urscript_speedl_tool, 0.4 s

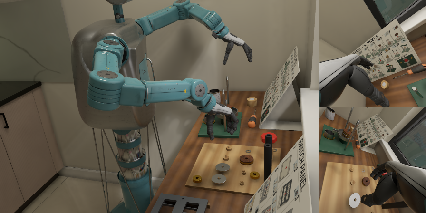R 149 533 971, 0 100 0, 91 0 42, 60, tips 15 9 124, 24 84 125, 7 84 125. L 315 417 1443, 0 100 0, -100 0 3, 96, tips 15 12 123, 24 -105 124, 6 -106 125. Base. Camera 680, -5 39 92, 99 12 0

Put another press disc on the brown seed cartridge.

speedl(in_tool([-0.036, -0.030, 0.180, 0.00, 0.00, 0.00]), a=5) # right
rq_move(97) # right
set_thumb([0.000, 0.000, 0.000]) # right
set_index([0.000, 0.000, 0.000]) # right
set_middle([0.000, 0.000, 0.000]) # right
speedl(in_tool([0.000, 0.000, 0.000, 0.00, 0.00, 0.00]), a=5) # left
rq_move(0) # left
set_thumb([0.000, 0.000, 0.000]) # left
set_index([0.000, 0.000, 0.000]) # left
set_middle([0.000, 0.000, 0.000]) # left
set_base([0.000, 0.000, 0.000])
